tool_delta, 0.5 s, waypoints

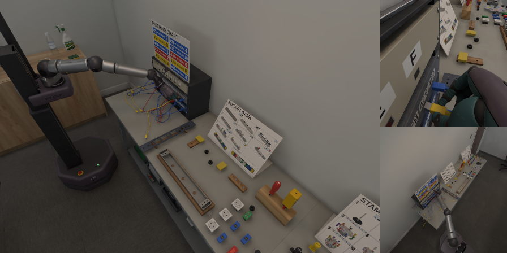R -82 900 1216, 47 83 28, 52 -1 -85, 3, tips 16 34 124, 16 59 125, 7 45 65, -10 42 57, -22 41 52. Base. Camera 1842, 2 70 71, 100 -2 0

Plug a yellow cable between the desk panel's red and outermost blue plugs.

R501500500500500500497t500506498i500494498m500500500r500500499l500500500 B500500500
